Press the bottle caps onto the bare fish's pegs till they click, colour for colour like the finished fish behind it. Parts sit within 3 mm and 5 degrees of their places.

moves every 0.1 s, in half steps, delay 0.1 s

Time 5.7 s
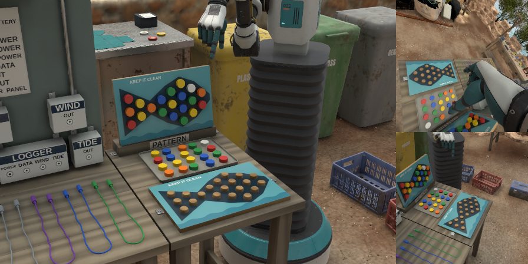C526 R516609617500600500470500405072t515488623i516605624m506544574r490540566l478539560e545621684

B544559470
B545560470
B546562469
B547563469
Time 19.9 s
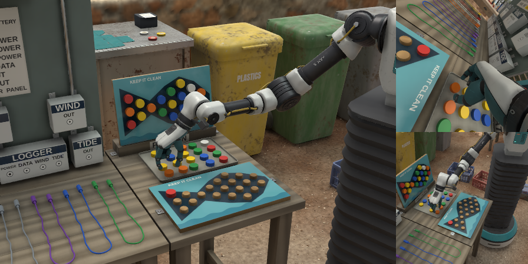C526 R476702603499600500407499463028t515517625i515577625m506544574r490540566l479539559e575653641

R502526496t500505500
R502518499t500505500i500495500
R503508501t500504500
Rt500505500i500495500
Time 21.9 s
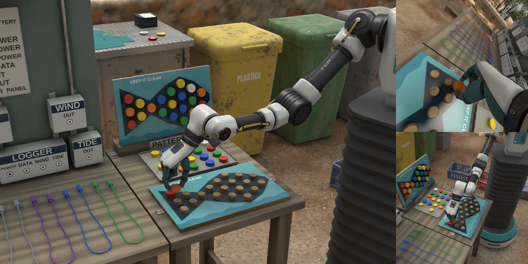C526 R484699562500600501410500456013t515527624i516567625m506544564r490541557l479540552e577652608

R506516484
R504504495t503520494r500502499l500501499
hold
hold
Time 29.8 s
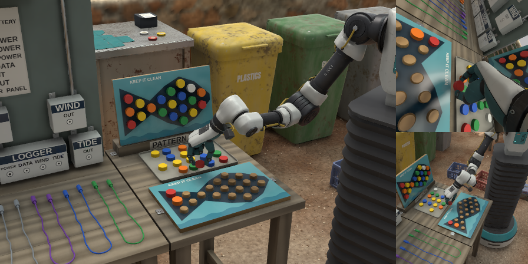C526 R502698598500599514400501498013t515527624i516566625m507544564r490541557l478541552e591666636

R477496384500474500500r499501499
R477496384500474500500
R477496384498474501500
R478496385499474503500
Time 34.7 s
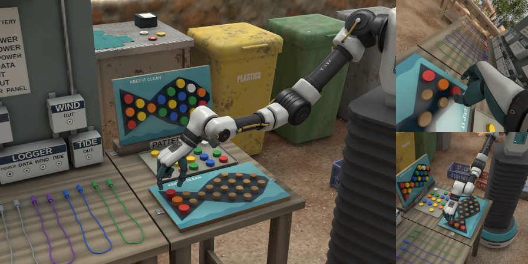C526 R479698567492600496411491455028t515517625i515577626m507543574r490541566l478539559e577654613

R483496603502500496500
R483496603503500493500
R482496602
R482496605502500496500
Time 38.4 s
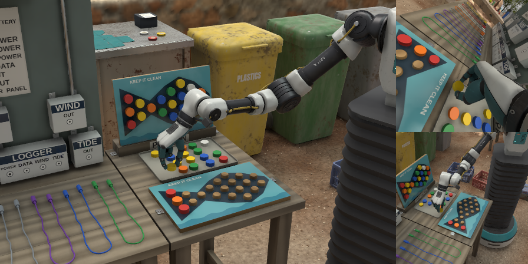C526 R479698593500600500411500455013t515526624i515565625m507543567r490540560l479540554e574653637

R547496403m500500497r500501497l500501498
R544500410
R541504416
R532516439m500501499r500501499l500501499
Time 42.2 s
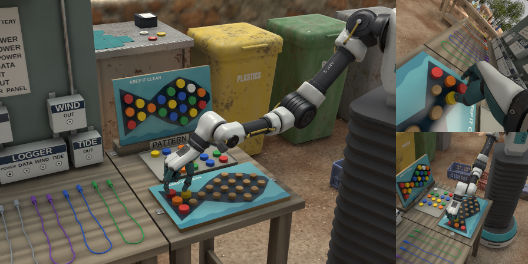C526 R484701564489599494412487455025t515520625i515577626m506544574r490540566l478539559e582658615

R487480561511482510500t499500500
R480492587514480510500t499502499
R473494603515478509500
R469496610517478508500
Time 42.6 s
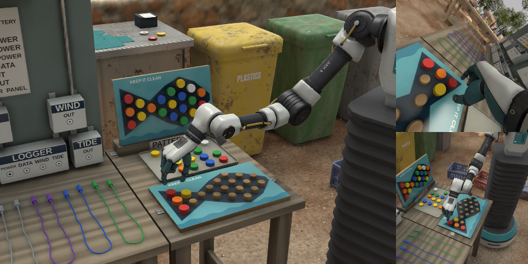C526 R481698574484599499417486445029t516516625i515577626m506544574r490540566l478539559e580658624

R468496606514478507500
R471498607514478507500
R472496604514480507500
R471496607514480507500
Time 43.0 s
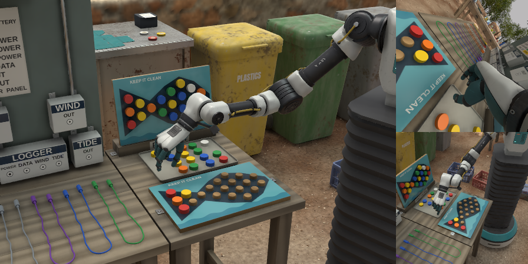C526 R474698596479597507428489432028t515517625i515577626m506544574r490540566l478539559e575654641

R469496608514480507500
R471496607514478507500
R473500603516478506500
R475504597517480508500
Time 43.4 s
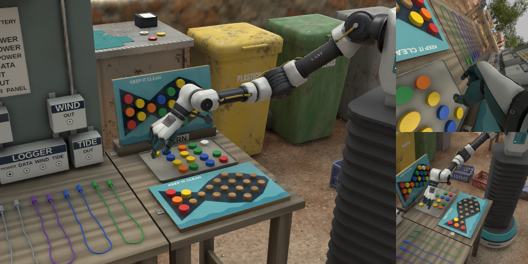C526 R468698618472595513439493421028t515517625i515577626m506544574r490540566l478539559e572647653

R480512580514480507500
R486522556512482507500
R495520529509486506500
R502510511
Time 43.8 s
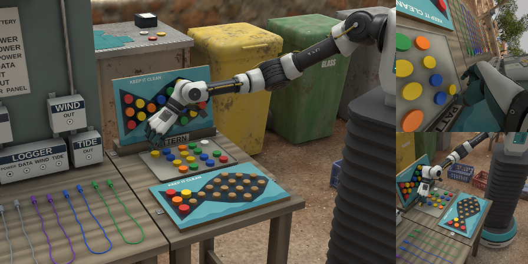C526 R463701635466592518450498413028t515517625i515577626m506544574r490540566l478539559e568641655

hold
R504496500
hold
hold
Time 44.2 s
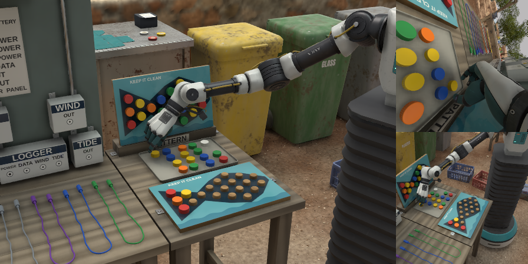C526 R462703636464591519453499412028t515517625i515577626m506544574r490540566l478539559e567641654

R503508498502500499500t500505500i500494500
R504522495
R504526495i500494500
R505518497t500504500i500494500
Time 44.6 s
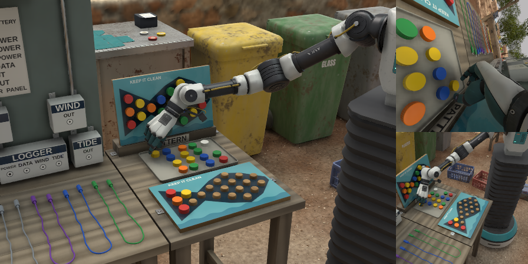C526 R462705636464592519453500412022t515520625i515573626m506544574r490540566l478539559e567641652

R504506500t500504500i500494500
R506502501t500504500i500494500
Rt499505500i500494500
R506490498t500505499i501494499
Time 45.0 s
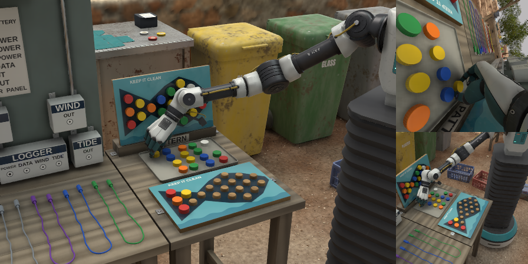C526 R462708636464591519453500412016t515524625i515567626m506544574r490540566l478539559e566641649

R508476497t501512497i502487496m500500498r500500497l501500498
R507460493500502500500t502519494i503480493m500500497
R514454477500508500500t502521494m500500497l501500497
R525458453500516500500t502522494i503480493m500500497r500500497
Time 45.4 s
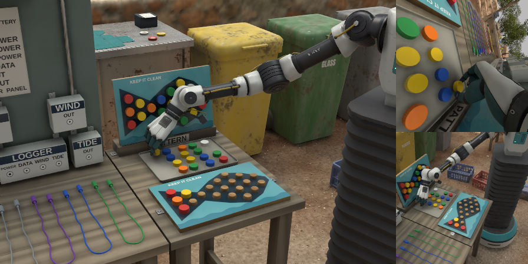C526 R462705635465591519453500412014t515525624i515565626m506544572r490540564l479539558e567641652

R538466423500520500500m500500497l501500498
R545472404500520500500m500500497r500500497l500500498
R547480396500520500500t502520495i503481494m500500497r500500497l500500498
R546490394500520500500t501518496i502483495m500500497l500500498
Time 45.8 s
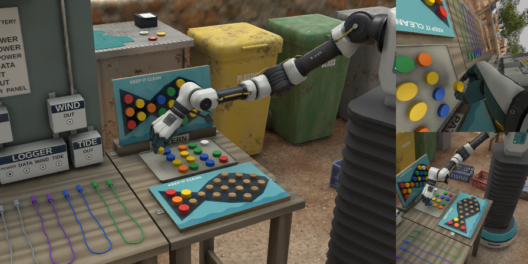C526 R468699622467591524443501418014t515526624i515565626m506544569r491540561l479539555e573648654

R546496394500520500500t502520495i503481494m500500497r500501497l500501498
R546496394500520500500t501513497i502487496m500500497l500501498
R545496397500520500500t501510497i502490497m500500497r499501498l500501498
R545496397501520502500m500501498r499501498
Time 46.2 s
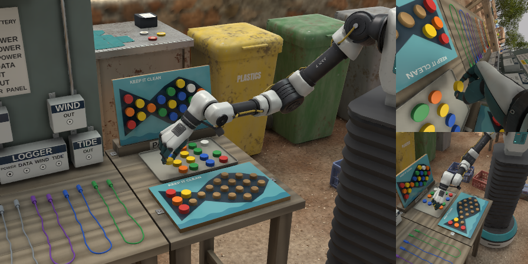C526 R477698602471592528432501427014t515526625i515565626m507544565r491541558l479540553e579657641

R545498397501520502500l500501499
R547498396500520500500t501510498r500501499
R547494396500520500500
R547496399500520500500
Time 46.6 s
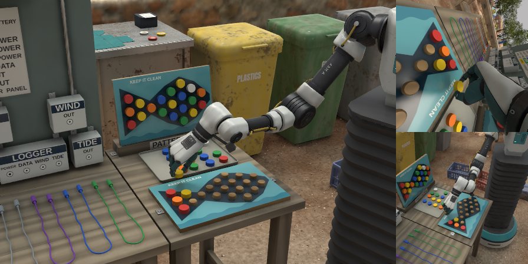C526 R486698581475592531422500437015t515525624i515565626m507545563r490542556l478541551e585662621

R544500403501520502500
R539506413501520502500
R530516433500518500500
R520522456500514500500
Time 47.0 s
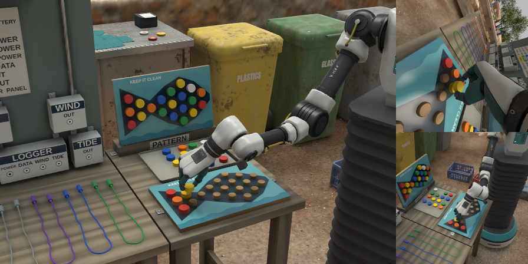C526 R494699562479591535414500449015t515525624i515565625m507545563r490542556l478541551e590660602

R511516481500508500500
hold
R503496501
hold
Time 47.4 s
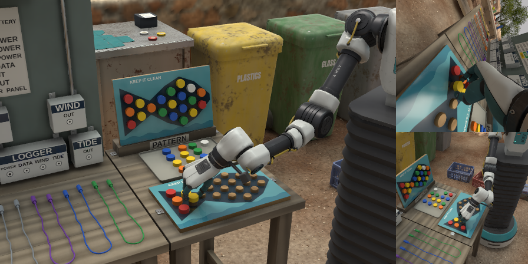C526 R497702556482591537411501455015t515525624i515565625m507545563r490542556l478541551e592658596

hold
R502510499t500505499i500495499
R500522500t499500500i500499500
Rt500498500i500502500
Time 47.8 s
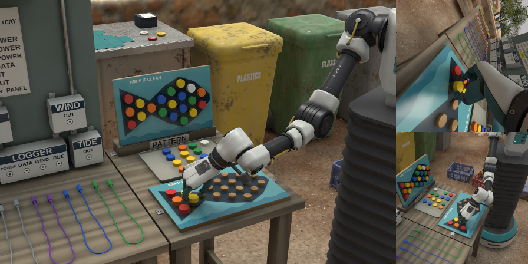C526 R497704556482591536411501455015t515525624i515566626m507545563r490542556l478541551e591658596

R500496500498500501500t500496500i500504500
R500478500493500500500t500491500i500511500m500499503r500499502l500499501
R496468500484500498500m500500506r500497503l501497503
R491472501473498496500t500496500i500506500m500500506r500499506l500498505
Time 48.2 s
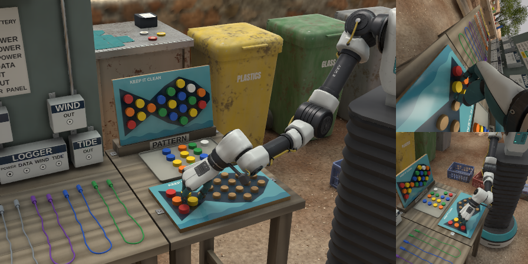C526 R496703555482593533411499455025t515519625i515573626m507544564r490541557l478541552e591658596

R486482500468498495500m500500506l500499503
R483492499465498494500t500501500m500499505r500500503l500500502
R479492497465498497500t500501500m500499504r500500502l501500502
R482492497465498497500m500500503r500500502
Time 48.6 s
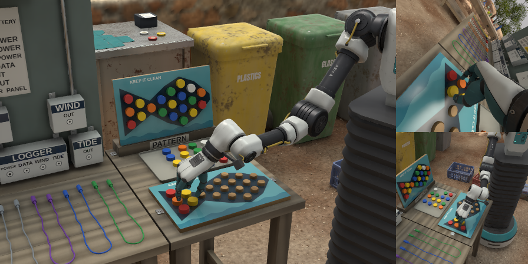C526 R493701554485598512411493454029t515516624i515577626m507544572r490540562l478539556e589659602

R484496498466498496500r500500502
R490508499479500497500r500500502l500500502
R497522499492500498500r500500502
R504534500l500500502
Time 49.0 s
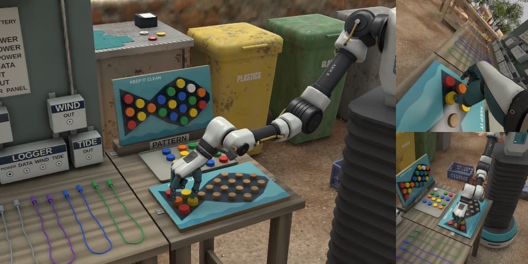C526 R489701553487599494412486456028t515517624i515577626m507544574r490540565l479539558e586659608

R506542501
R507542503
R507540503502500499500t500497501
Rt500496502
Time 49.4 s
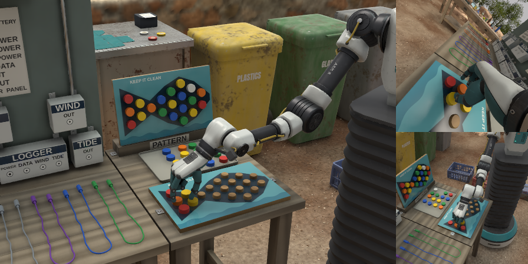C526 R490701553487599493412485455025t515520623i515577626m507544574r490540566l479539559e585658607

R504540502t500495502
Rt500494502
hold
R507524503t500494501
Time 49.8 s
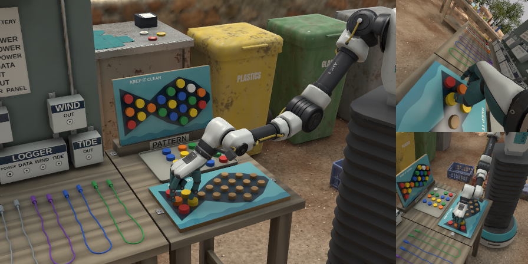C526 R489701553488599493412486455026t515519624i515577626m507544574r490540566l479539559e585658607

R507490503
R505472516501508502500t500493501
R503470538500520500500t500493501
R504482569501530497500t500501500
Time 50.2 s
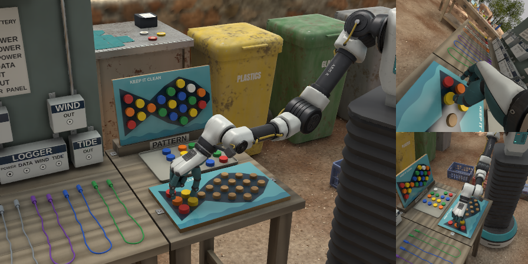C526 R489699555489599494410487458031t515514625i515577626m507544574r490540566l479539559e585659609

R501490597501536494500t500503499
R498494615503536493500t500504499
R496496619502536492500
R495498618500536493500
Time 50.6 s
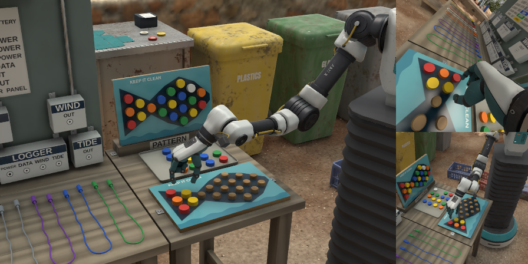C526 R489698575492600497402491481028t515517624i515577626m507544574r490540566l479539559e586662619

R497498616501534494500
R497500614503534493500
R498504608502536492500
R498512589502534492500
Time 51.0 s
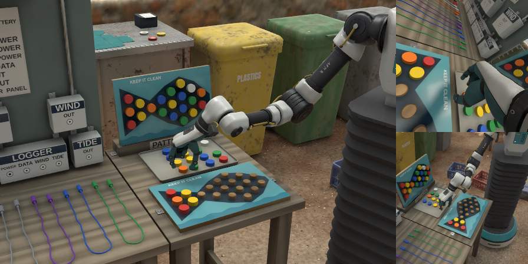C526 R488698598496600499400496505028t515517624i515577626m507544574r490540566l479539559e585662636

R498520560501528494500
R500520533502520496500
R501510513
hold
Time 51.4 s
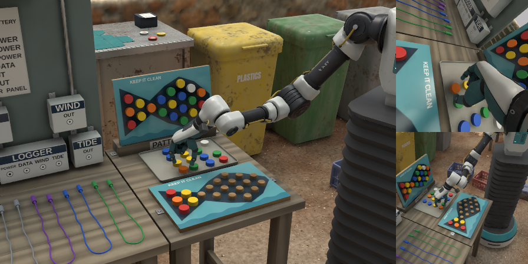C526 R488702609500600500403500522028t515517624i515577626m507544574r490540566l479539559e584661642

R502496499500500500500
hold
R502500499t500504500i500494499
R503512501
R503522501t500504500i500494500
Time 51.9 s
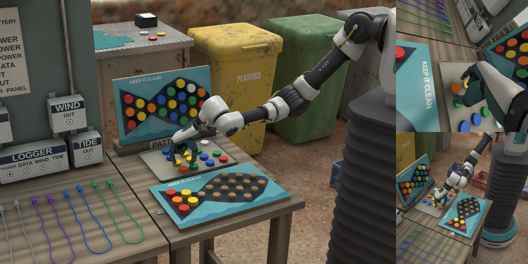C526 R488703609500600500403500523027t515517624i515575626m507544574r490540566l479539559e584661642

R503526501t500504500i500496500
R502520499t500504500i500496500
R502510499t500504500i500495500
Rt500504500i500496500
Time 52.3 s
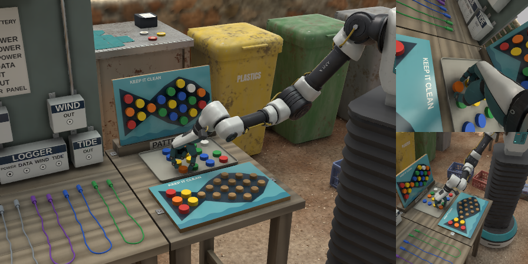C526 R488708609500600500403500523019t515523624i515569625m507544574r490540566l479539559e585661641

Rt500504500i500496500
R504492500t500504499i501496499
R503476498t500511497i501489497m500500497r500500498l500501498
R505462492500498500500t501518495i503482494r500500497l501500497
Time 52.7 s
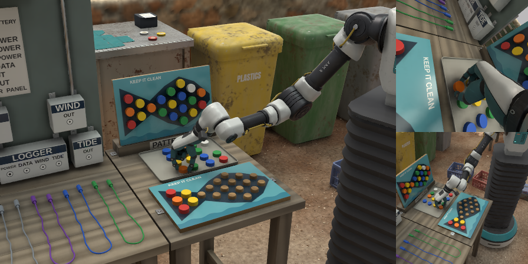C526 R488708609500600500403500523015t515525625i515567626m507544574r490540566l479539559e585662641

R509456477500486500500t502519495i503481494m500500497l501501497
R516462459500474500500t502519495i503480494m500500497r500500497l501501497
R525466436500466500500i502481494m500500497r500500497
R531472418500466500500m500500497l500500498
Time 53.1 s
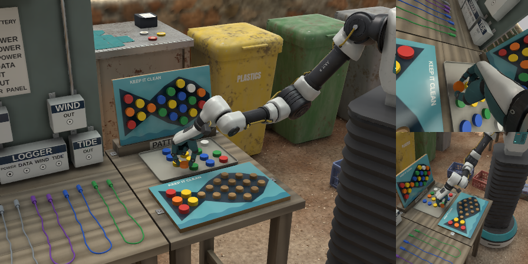C526 R489701605500600500401500514014t515526624i516565625m507544571r490540563l479540556e584661641

R535480406500464500500m500500497r500500497l500500498
R536490408500464500500
R534498409500464500500t502520494m500500497r500501497l500501498
R532498410498464501500
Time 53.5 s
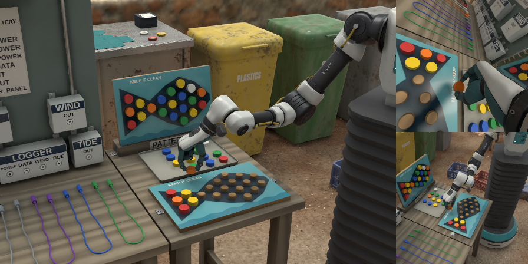C526 R495698588500600500401500490014t515526624i515565625m507544567r490540559l479540554e587664633

R531500416500466500500m500500497l500501498
R529504424500466500500r499501498
R524516442500470500500
R517522463497474499500
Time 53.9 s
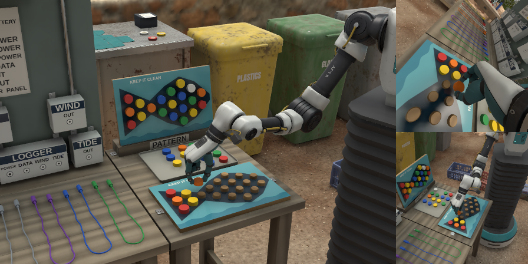C526 R501699571500600500406500466014t515526624i515565625m507544564r490541557l478541551e590665622

R510518482497484499500m500501499r500502499
hold
hold
hold
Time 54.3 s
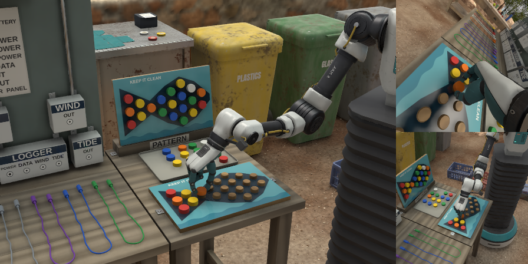C526 R503702566500600499411500455014t515526624i515565625m507545563r490543556l478542551e591665620

R503508501t502515497i502486496
R502520503t501505499i501495499
Rt500499500i500501500
R503496501501500502500t500497500i500503500
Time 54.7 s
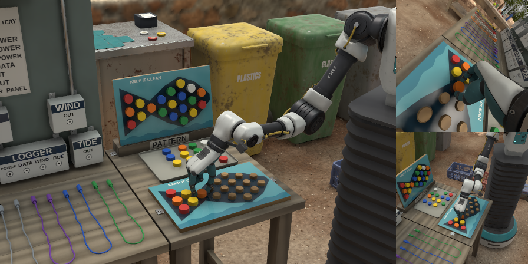C526 R503705566500600499411500455015t516525624i515566625m507545563r490543556l478542551e591666620

R502478499499500506500t500495500i500505500
R496466498495500510500t499491500i500511500m500499505r500498504l500500503
R477470491492500517500t500494500i500509500m500498507l500499503
R462484482491500520500t500497500i500505500m499499508r500498507l501498506
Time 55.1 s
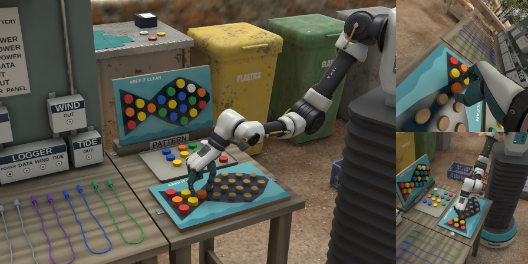C526 R502701566495600497411495455026t515518624i515574626m507544565r490542558l478541552e592666621

R470506483494500513500m499500506r500500504l500499503
R487522491497500507500m500500505r500500502l500500503
R500530500m500500503r500500502l500500502
R504540502t500503500
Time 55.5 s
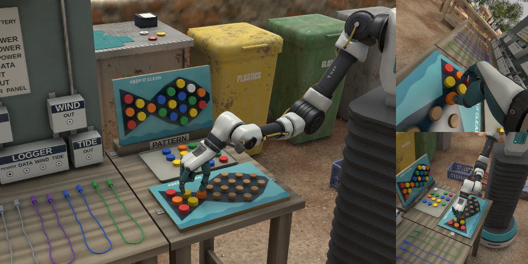C526 R496701563487599494412486455030t515514624i515576625m506543573r490541562l478540557e591665619

R504542502t500504500r500500502
Rr500500502l500500501
R501540502t501504501
Rr500499501
